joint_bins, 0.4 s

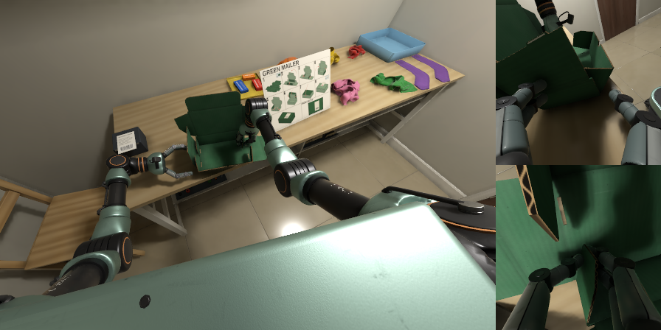R joints 40 -8 54 5 -89 -77, 632 -124 19, 9 19 -98, 14 97 20, 0, tips 0 1 141, 12 16 148, -12 11 147. L joints 24 15 61 83 -88 -32, 559 147 67, 13 -93 -35, -89 5 -45, 94, tips 0 56 146, 12 -55 146, -12 -55 146. Torso joints 703. Base. Camera 112 -16 671, 51 -12 -85, -23 -97 0

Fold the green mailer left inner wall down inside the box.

126 128 131 129 128 128 0 128 128 128 128 128 128 128 128 128 129 128 127 128 127 127 190 128 128 128 128 128 128 128 128 128 128 128 128 128
